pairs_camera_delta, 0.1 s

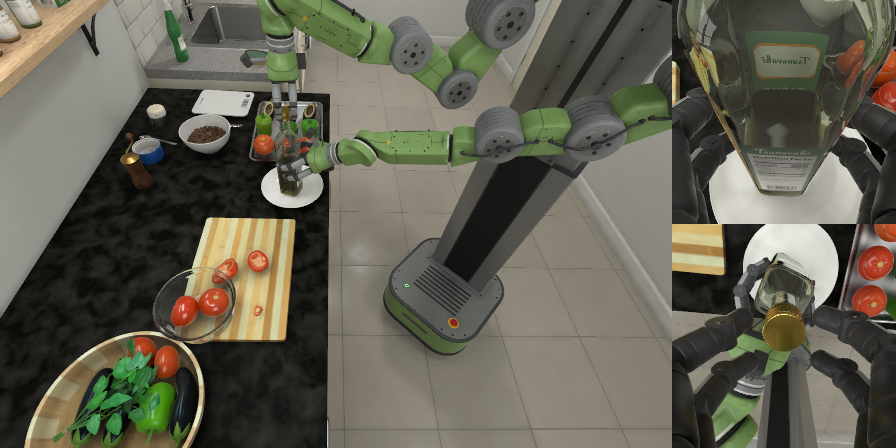R -126 -292 843, -4 62 78, -13 -78 61, 40, tips 18 -28 146, 18 28 147, -18 28 146, -18 -28 146. L -141 -181 983, -86 5 50, 31 -74 60, 54, tips 18 35 146, 18 -35 146, -18 -35 146, -18 35 146. Camera 791, 4 -62 -79

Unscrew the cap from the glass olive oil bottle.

R: position x=+10 y=+5 z=+8 rotation rx=+0.0 ry=+0.2 rz=-0.1 grip=+1 thumb thumb_x=+0 thumb_y=+0 thumb_z=+0 index index_x=+0 index_y=+1 index_z=+0 middle middle_x=+0 middle_y=+1 middle_z=+0 ring ring_x=+0 ring_y=-1 ring_z=+0 | L: position x=-1 y=+0 z=-1 grip=-15 thumb thumb_x=+0 thumb_y=-27 thumb_z=-9 index index_x=+0 index_y=+39 index_z=-14 middle middle_x=+0 middle_y=+39 middle_z=-15 ring ring_x=+0 ring_y=-40 ring_z=-15
